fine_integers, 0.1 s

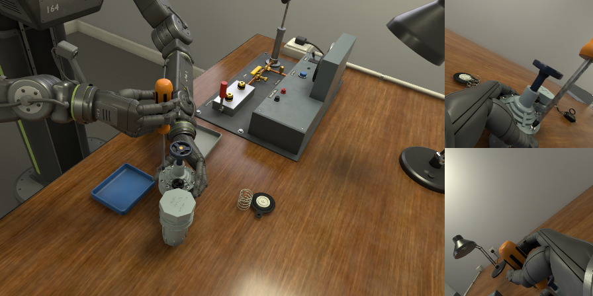R 568 -205 247, 41 90 -10, 91 -41 4, 23, tips 13 21 105, 20 57 105, 5 57 105, -8 34 55, -18 33 50. L 601 -223 70, 8 -95 -31, -100 -8 0, 71, tips 12 2 104, 18 -86 105, 2 -78 106, -11 -77 103, -23 -77 90. Camera 840 -581 566, -29 69 -67, 87 49 12
56797,-20513,24671,-15926,-10740,-14825,2331,1264,2127,10452,2014,5707,10533,539,5730,10538,-842,3419,5502,-1797,3277,4997,60117,-22303,7027,15064,-13896,10979,7133,1177,151,10445,1757,-8644,10496,247,-7842,10618,-1077,-7713,10271,-2300,-7744,9027

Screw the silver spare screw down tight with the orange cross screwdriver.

56712,-20520,24662,-15105,-11484,-14022,2310,1277,2110,10462,2011,5711,10532,608,5737,10514,-846,3417,5473,-1765,3288,4947,60131,-22240,6920,15089,-13887,10949,5610,1040,-1878,10554,1640,-7829,10699,234,-6480,10434,-972,-7596,10287,-2302,-7749,9025
